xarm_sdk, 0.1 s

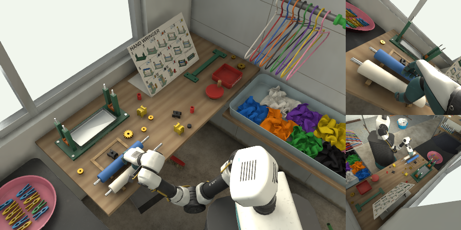R 495 -317 67, 10 -10 -99, 69 -71 14, 55, tips 15 12 124, 21 82 125, 4 83 125, -13 83 122, -27 85 109. Base. Camera 355 350 1255, -4 -62 -78, -100 6 0
arm.set_servo_cartesian([495.2, -316.7, 67.5, 172.2, -0.2, 44.5])
arm.set_gripper_position(491)
arm.move_thumb(14.8, 11.9, 124.3)
arm.move_index(20.9, 82.0, 125.4)
arm.move_middle(3.8, 82.6, 125.1)
arm.move_ring(-12.7, 83.1, 121.5)
arm.move_little(-27.0, 84.6, 109.2)
base.move(0.0, 0.0, 0.0)

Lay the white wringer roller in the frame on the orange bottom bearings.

arm.set_servo_cartesian([496.0, -317.6, 48.4, 172.3, -0.1, 45.0])
arm.set_gripper_position(494)
arm.move_thumb(14.9, 11.6, 124.3)
arm.move_index(20.9, 82.2, 125.5)
arm.move_middle(3.5, 82.5, 125.0)
arm.move_ring(-12.7, 82.6, 121.6)
